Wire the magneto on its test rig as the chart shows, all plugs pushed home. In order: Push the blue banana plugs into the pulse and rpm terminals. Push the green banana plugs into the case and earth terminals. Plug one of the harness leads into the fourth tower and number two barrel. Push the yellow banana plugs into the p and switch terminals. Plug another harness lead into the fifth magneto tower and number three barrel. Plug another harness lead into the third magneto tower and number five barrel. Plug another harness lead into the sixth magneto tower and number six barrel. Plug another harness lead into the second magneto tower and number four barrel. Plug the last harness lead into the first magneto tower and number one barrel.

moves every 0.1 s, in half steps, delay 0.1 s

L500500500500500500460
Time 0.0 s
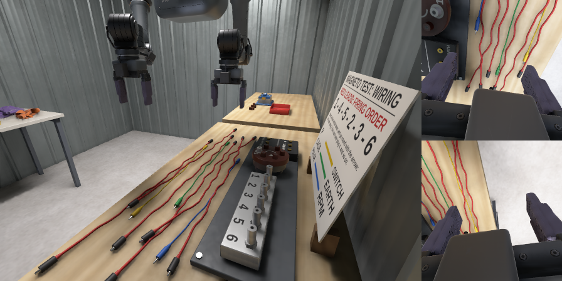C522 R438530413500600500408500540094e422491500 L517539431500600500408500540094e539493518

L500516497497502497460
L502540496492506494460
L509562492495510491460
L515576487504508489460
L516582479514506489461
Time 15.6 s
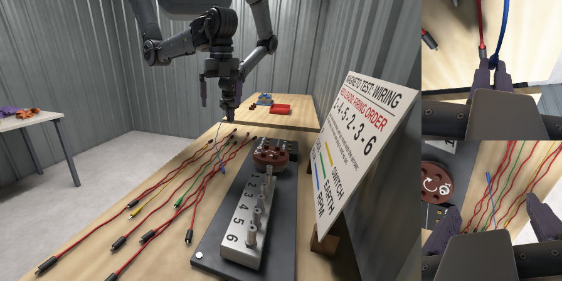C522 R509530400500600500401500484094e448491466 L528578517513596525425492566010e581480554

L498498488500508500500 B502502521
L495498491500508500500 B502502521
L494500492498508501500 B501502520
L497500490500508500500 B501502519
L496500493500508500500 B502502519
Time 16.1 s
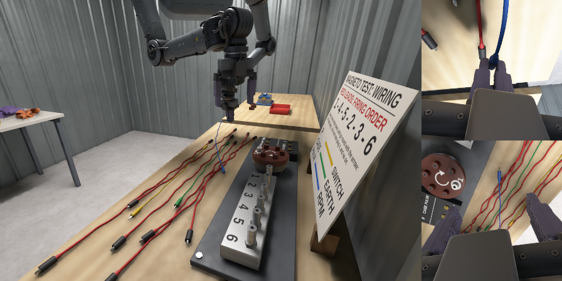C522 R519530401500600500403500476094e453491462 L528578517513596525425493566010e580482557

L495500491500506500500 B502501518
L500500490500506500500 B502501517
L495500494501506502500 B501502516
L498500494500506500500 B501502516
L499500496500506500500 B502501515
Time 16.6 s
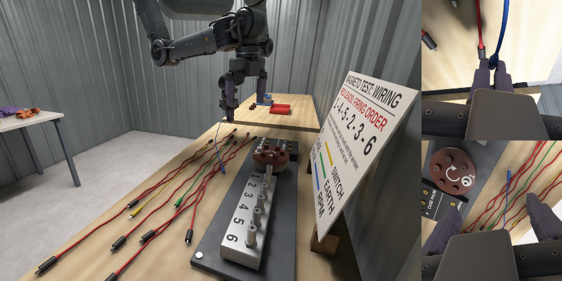C522 R528530403500600500405500470094e458491459 L528578517512596525425492566010e578484560

L499500493500506500500 B502501514
L498500491500506500500 B501501512
L499500496500506500500 B501501511
L497500497500504500500 B501501511
L499500496500504500500 B501501510
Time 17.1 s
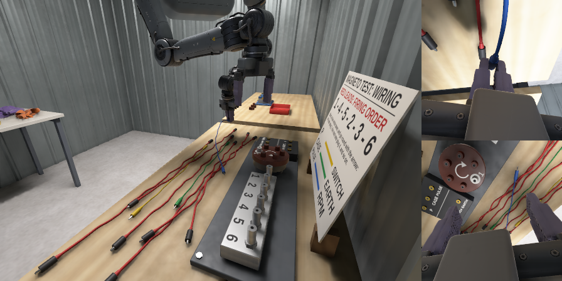C522 R534530405500600500406500465094e462491457 L528578517512596525426492566010e576485562

L499500496 B501501508
L497500497500502500500 B500501507
L499500496500502500500 B500501506
L499500498500502500500 B501500505
B501500504
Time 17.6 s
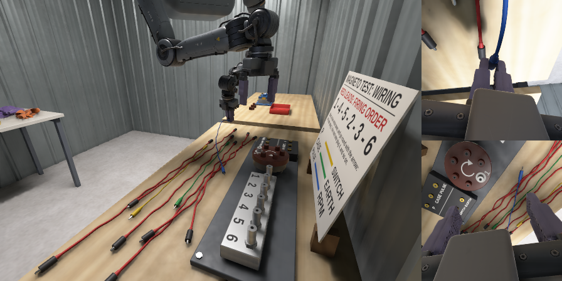C522 R538530406500600500407500462094e464491457 L528578517512596525425492566010e575485564

L499500496500502500500 B500500503
B500500502
hold
hold
hold
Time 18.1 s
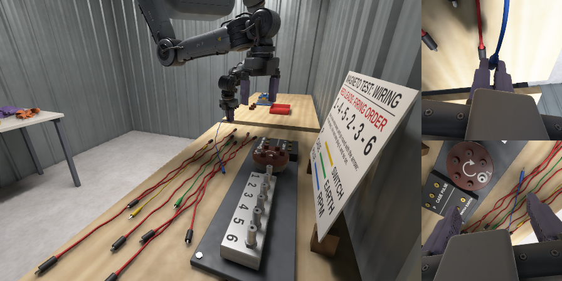C522 R539530406500600500408500462094e465491456 L528578516513596525425492566010e575486564

hold
hold
R499504498494486502460
R495510497488472505460
R492516499487466506460
R490522503488466505460
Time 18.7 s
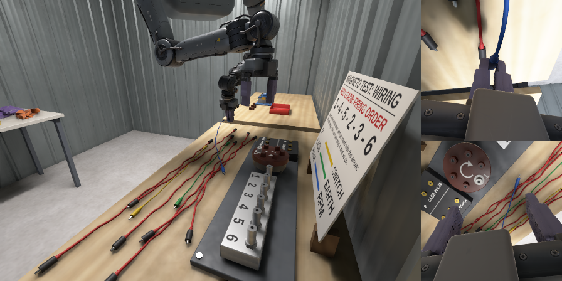C522 R538532406498600494414495449084e463492455 L528578516513596525425492566010e575486564

R488526507489466506460
R485528507491464508460
R484528508492464506500
R483530511494466505500
R483532514495466507500
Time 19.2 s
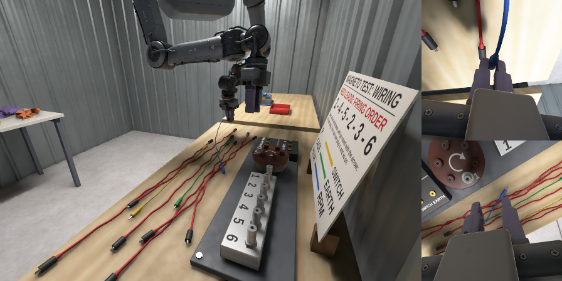C522 R534538408496599484434486426028e455494454 L528578516513596525425492566010e575486564

R485530513496464508500
R483528511495464509500
R482528512496466511500
R482528512498466510500
R483528511498466510500
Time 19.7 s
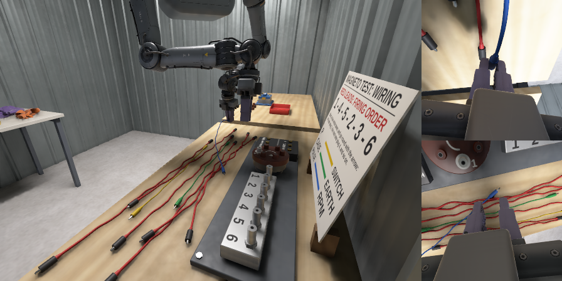C522 R530547411494597478464477410023e448495454 L528578516513596525425492566010e575486564

R483526511497466513500
R486524511497466513500
R485524510497466513500
R483524511497466513500
R485524510497466513500
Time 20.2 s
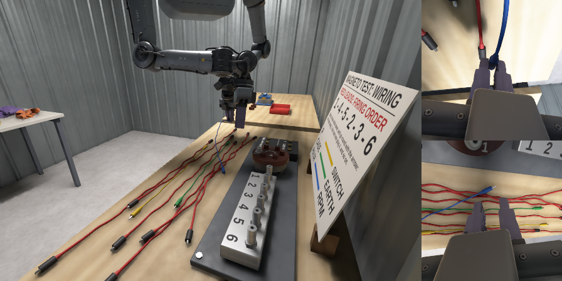C522 R525555415491596473502473404023e443495452 L528578516513596525425492566010e575486564

R485522510497466513500
R485522510497466513500
R485522510497468513500
R486522509496468514500
R485522507497466515500
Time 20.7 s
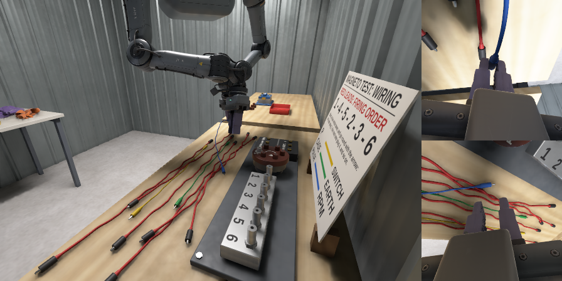C522 R521561418489593466536472411023e440494447 L528578516513596525425492566010e575486564

R485520507497466515500
R486520509496468514500
R486522509496468514500
R487520506494468515500
R488520505494468515500
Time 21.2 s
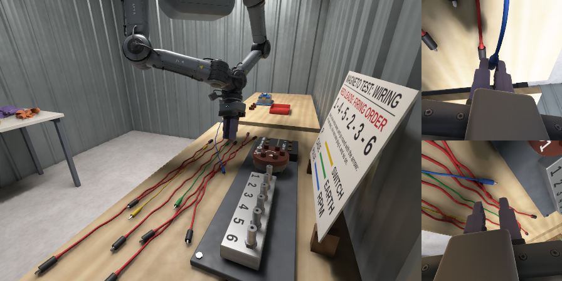C522 R517566420488591459563476427023e439491441 L528578516513596525425492566010e575486564

R488520505494468515500
R487520503494468515500
R490520503493468514500
R491520502493468514500
R490520500491466515500
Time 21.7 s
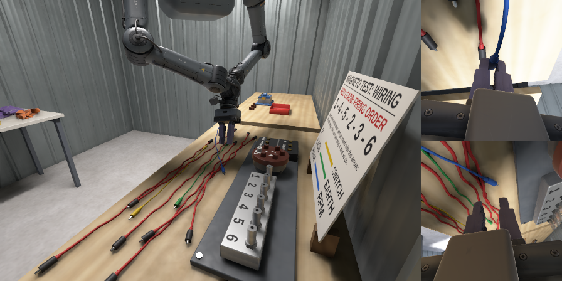C522 R513573421490585449588483455023e441487434 L528578516513596525425492566010e575486564

R492522499491468515500
R493522498491468515500
R496520498490468513500
R496520495490468513500
R496520493490468513500
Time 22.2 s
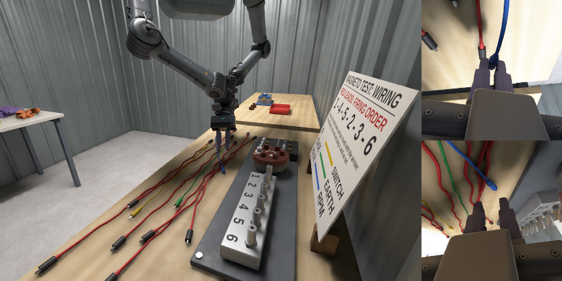C522 R511579420496579439599494486023e447482428 L528578516513596525425492566010e575486564

R498518488490470510500
R499512493494482505500
R500504497
hold
R500498500501500502500
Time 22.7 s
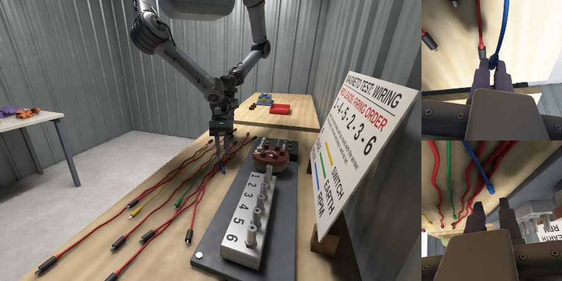C522 R511582418503575434600500504023e454478425 L528578516513596525425492566010e575486564

hold
hold
R501504473494498499489
R502510446489498499500
R503512438487498497500
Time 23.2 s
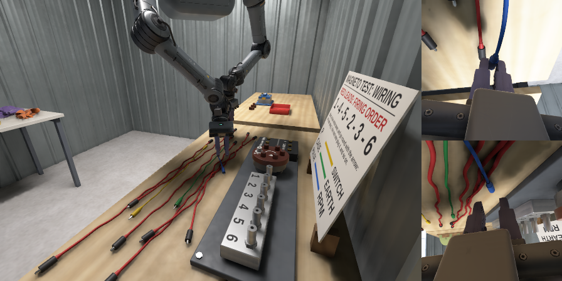C522 R511582414503573432600500505023e454478424 L528578517513596525425492566010e575486564

R502516446489498499500
R502520452489496499500
R503520456492498499500
R504520463493498498500
R501522470494498499500
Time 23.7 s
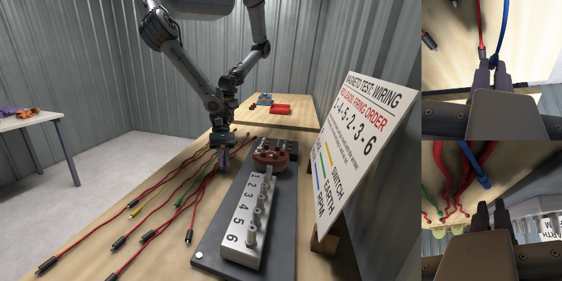C522 R512587400505566425600500506012e461476425 L528578516513596525425492566010e575486564

R500520484
R501518494497500500500
R500514500
R500510500500500500506
hold
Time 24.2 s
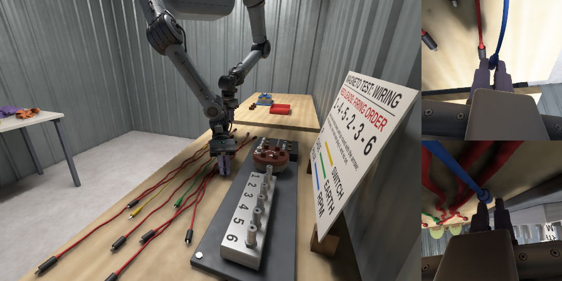C522 R512592397506564423600500507012e464479431 L528578517513596525425492566010e575486564

hold
hold
R498500501
R499500511
R499500524
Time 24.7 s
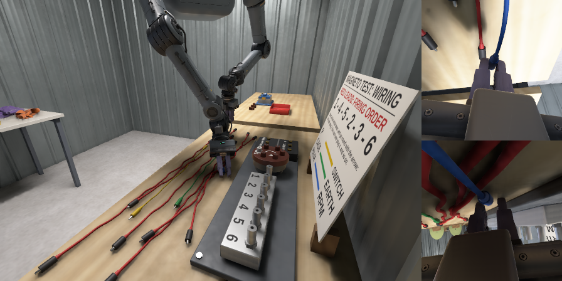C522 R512593397506564423600500507018e464479431 L528578516513596525425492566010e575486564

R497502534
R496502537
R498502533
R499502527
R498504517
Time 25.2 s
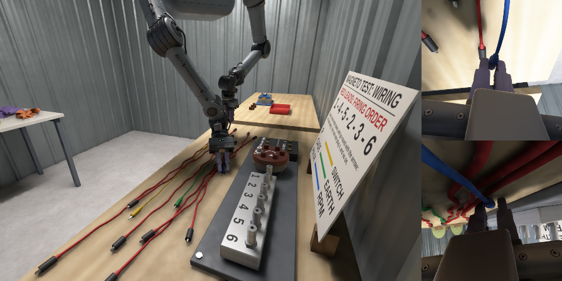C522 R511593404506564423600500507018e464481433 L528578516513596525425492566010e575486564

hold
hold
R499504506503500500482
hold
hold
R499504506502500499500
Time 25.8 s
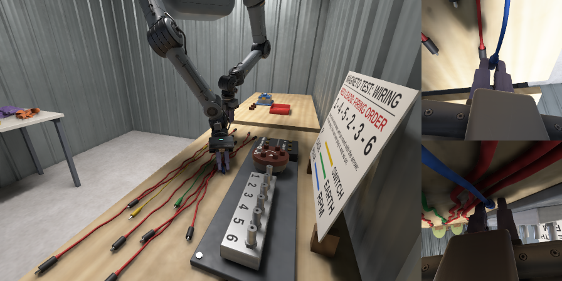C522 R511593406506564423600500507018e464481433 L528578516513596525425492566010e575486564

hold
hold
hold
R501496504 L505490488489504499500
R501486504 L511482475477508498500
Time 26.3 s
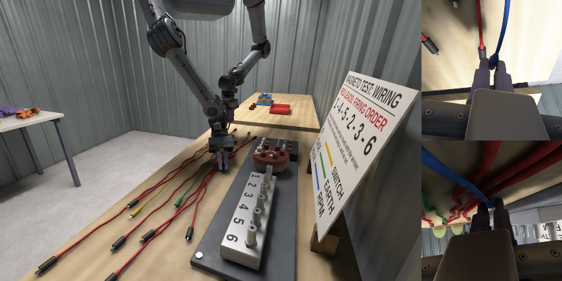C522 R511593406506564423600500507011e464481433 L528578516513596525425492566010e575486564

R503474497 L520480465475510498500
R501468494502502499500 L522480461475508498500
R500464503511508491500 L524480460475508498500
R505458512520514483500 L530482455474508500500
R514458517523516481500 L535482451476508502500
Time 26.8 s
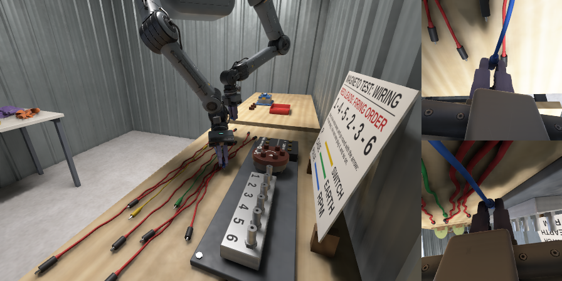C522 R511586408506567426600496505011e459477426 L533573507516599501431511572010e598482544

R522462523525518480500 L539482450474506503500
R528466531525518480500 L542482444474506503500
R529470533525518480500 L546482439475506505500
R531474534525518480500 L546484439475506508500
R534478535523518481500 L547486438476504509500
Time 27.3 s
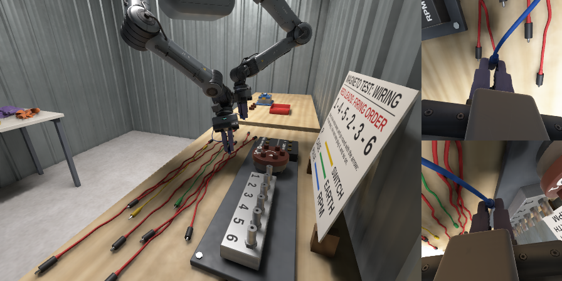C522 R517576414509580440597480487011e447476420 L543568493513597478435525571010e613471524

R536480535524520482500 L545488435478504511500
R536482538526520481500 L545488435479506512500
R536486538525520480500 L545490435480506514500
R538486536523518481500 L543492436481504515500e523464502
R539488538524518482500e499518524 L543494436484504516500e520466496
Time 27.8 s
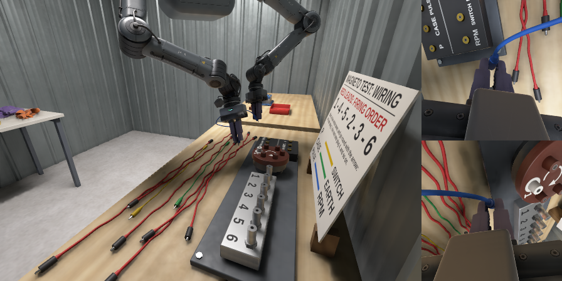C522 R526570423515590459587469463011e441482426 L556565475502590457435534568010e621460526

R538490536524520482500 L542496434486506517500e516470497
R540492537524520482500 L542498434487506519500e512476495
R539494538526520481500 L540500436490506519500e510482490
R540496537526520481500 L538502435491508520500
R540496537524518482500 L535504435491510520500
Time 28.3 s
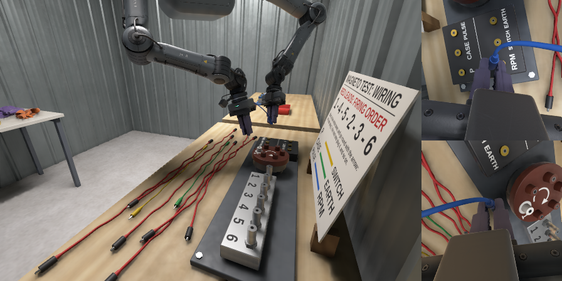C522 R538567435526594479570466437011e441487434 L569564455484582445433532567010e625452524

R542498538526518484500 L535506435494512521500
R540502537526520484500 L532508438498514523500
R542502535526520481500 L525512443501516523500
R542504535526518481500 L521514449502516522500
R541508534526518484500 L516516456502518522500
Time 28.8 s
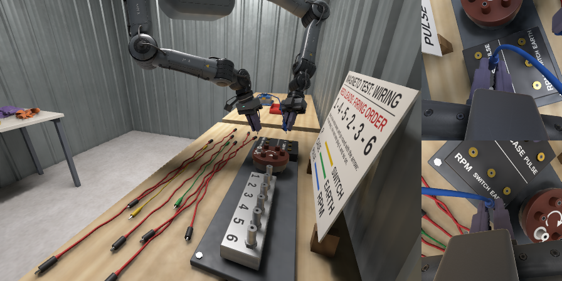C522 R550567445540592496551474418011e444491443 L578566438460573445436520574010e624453516

R542510533526518484500 L511518463504518520500
R539512532527518483500 L506518472504518517500
R534514529527518483500 L499518477506520516500
R530518524527518483500 L494518487507520515500
R525520518526516484500 L491516492507520515500
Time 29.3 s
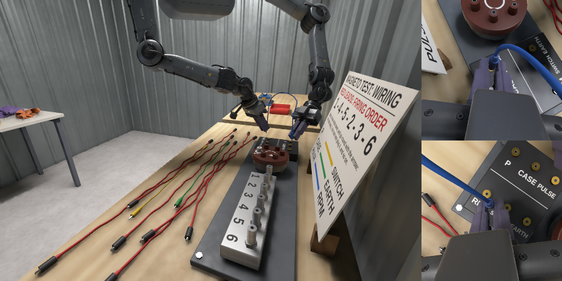C522 R561570454555583511533490406011e448494451 L580571428438566457447506585010e618459502

R515512509515510490500 L493510498505512509500
R504504502
L501502502500500500500
hold
hold
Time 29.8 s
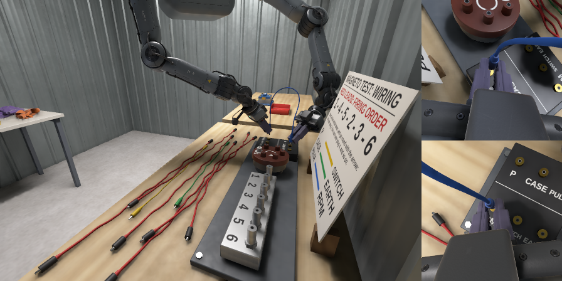C522 R565573457562577516525500403011e450495455 L579573427430562465455500589010e613463495

hold
hold
hold
R500512500 L498512501
R499524498500498500500 L498522501
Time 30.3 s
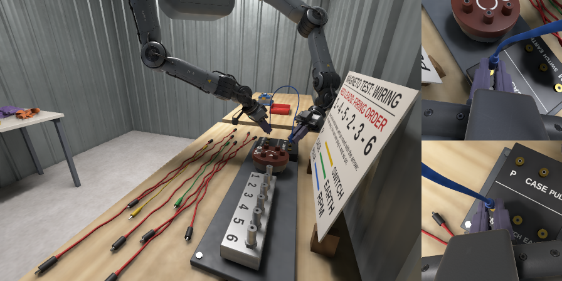C522 R565573457562577516525500403011e450495455 L579573427430562465455500589010e613463496

R500522500 L497520500498500501500
R500514500 L499514498
R498512501501500502500 L501514502
R496514501 L500514503502500499500
R494518499500500503500 L501514504
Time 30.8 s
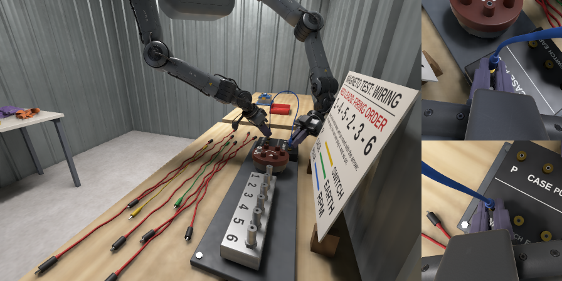C522 R565577456562577516526500403011e452495455 L579578427430562464455500589010e608467494

R496518501 L499516506502500496500
R493522501498500504500 L501518507
R490524500 L502520509503500495500
R488528502499502506500 L502524512
R486532501499502508500 L502524512
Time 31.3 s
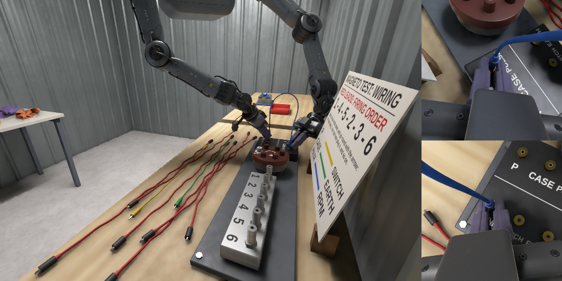C522 R565579456562577517526500404011e453494455 L579580427430562464455501589010e606469493

hold
R484524500498500507500
L503522513
hold
R486522501 L502520512
R492514499500500503500 L501512507502500496500
R497504500500500500500 L500502503502500499500
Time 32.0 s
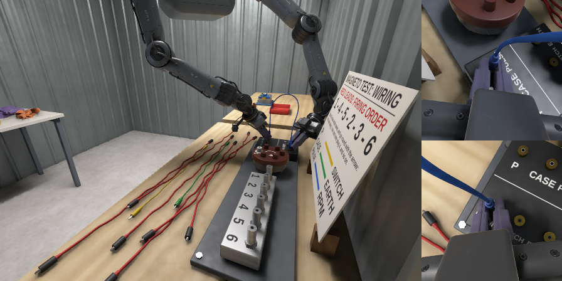C522 R565580456561577517526500403011e454494455 L579580427430562465455500589010e606469493

R500502500 L500500503
L500502503
L501504504
L501506504
L501510507502500499500
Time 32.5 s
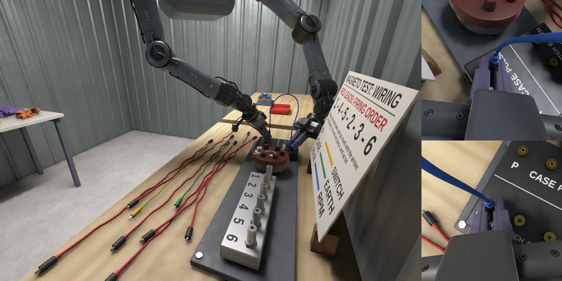C522 R565580456561577517526500404011e454494455 L579580427430562465455500589010e606469493

L501512507502500496500
L500516510
L500518510503500495500
L500522513
L501524514
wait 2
R500502500500500500500 L501526514505500493500
R500500500 L500526516505500491500
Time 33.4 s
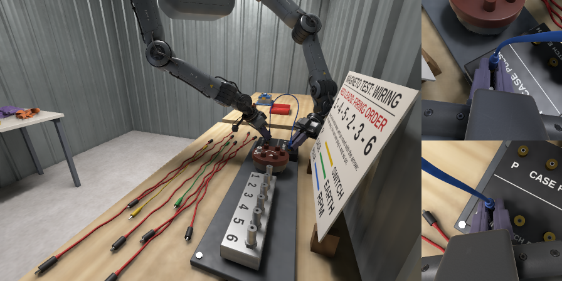C522 R565580456561577517527500404011e454494455 L579580427430562465455501589010e606469493

L501528517
R500500500500500500500
hold
L501530517
hold
